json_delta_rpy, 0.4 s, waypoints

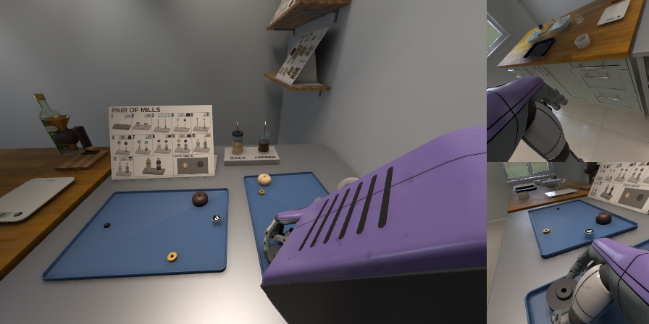R 231 -322 933, -4 64 -77, 100 8 1, 30, tips 15 15 124, 16 77 125, 6 44 68, -10 41 59. L 328 498 1136, 0 0 -100, -100 0 0, 96, tips 15 12 123, 21 -106 124, 4 -106 125, -13 -107 122. Base. Head -52 31. Camera 140 -71 1343, 53 -67 -51, -78 -62 0

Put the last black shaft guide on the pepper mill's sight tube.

{"right": {"position": {"x": 15.4, "y": -26.6, "z": 22.8}, "rotation": {"roll": 0.3, "pitch": 0.3, "yaw": -1.2}, "grip": 0.16, "thumb": {"thumb_x": 1.0, "thumb_y": 14.9, "thumb_z": -2.0}, "index": {"index_x": 1.3, "index_y": -14.4, "index_z": -2.1}, "middle": {"middle_x": 0.0, "middle_y": 0.0, "middle_z": -3.4}, "ring": {"ring_x": 0.0, "ring_y": 1.6, "ring_z": -3.1}}, "head": {"pan": 0.1, "tilt": 0.0}}
